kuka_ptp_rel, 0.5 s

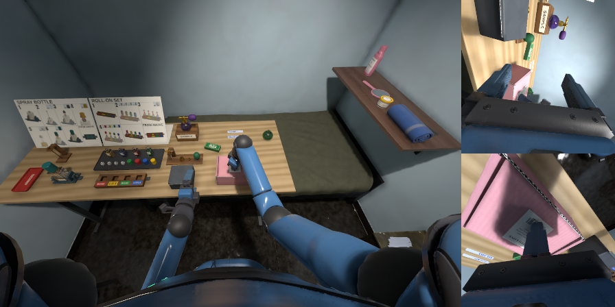R joints -17 25 79 6 -96 -36, 584 -35 107, 10 14 -98, -81 59 0, 0. L joints -17 -27 124 -29 -31 -59, 468 160 185, 94 -1 -34, 34 0 94, 94. Torso joints 736. Base. Head -2 52. Camera 103 -2 854, 61 -2 -79, -3 -100 0

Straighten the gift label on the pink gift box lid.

R: PTP_REL {A1 1.18, A2 -1.02, A3 7.46, A4 0.37, A5 -5.78, A6 0.06}
R: GRIP(40.0)
L: PTP_REL {A1 -0.28, A2 -0.29, A3 0.26, A4 -0.57, A5 -0.01, A6 0.57}
